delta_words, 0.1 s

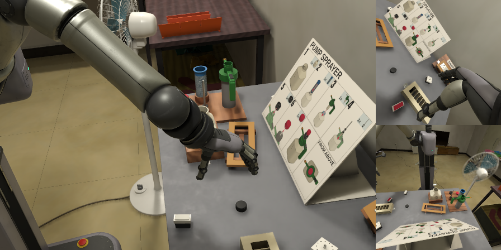R 32 514 552, 0 100 0, 97 0 25, 81, tips 13 -10 103, 18 89 104, 3 90 105, -11 90 102. Base. Camera 796, -5 59 81, 100 8 0

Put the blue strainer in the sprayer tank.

R up 1 tipaway 0 B501500500
